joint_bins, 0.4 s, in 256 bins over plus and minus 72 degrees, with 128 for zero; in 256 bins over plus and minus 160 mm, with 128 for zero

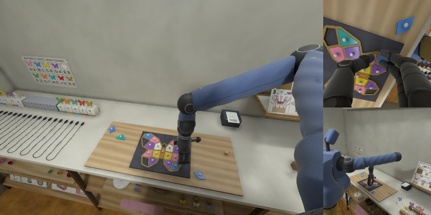R joints 97 51 -121 128 -67 -12 -2, 548 -269 73, 0 0 -100, -97 24 0, 12, tips 0 -18 176, 15 17 178, -15 16 178. Torso joints 787. Head -17 38. Camera 139 -32 795, 75 -23 -62, -29 -96 0

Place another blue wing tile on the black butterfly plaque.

129 141 123 141 126 119 108 21 128 128 128 128 128 128 128 128 128 129 128 128
